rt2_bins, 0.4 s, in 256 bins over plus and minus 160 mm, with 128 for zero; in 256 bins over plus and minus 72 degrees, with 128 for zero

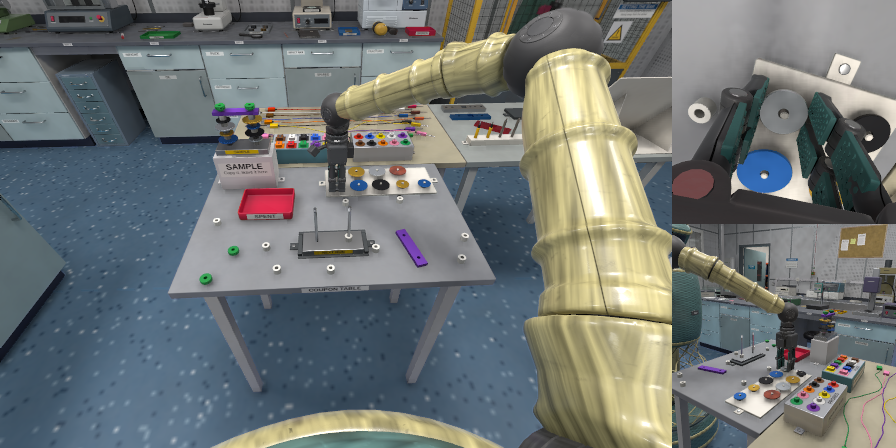R 891 -248 36, 1 0 -100, 97 -23 1, 38. Camera 130 -24 594, 70 -20 -68, -28 -96 0

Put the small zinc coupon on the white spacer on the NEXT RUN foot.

0 127 128 143 128 128 128 184
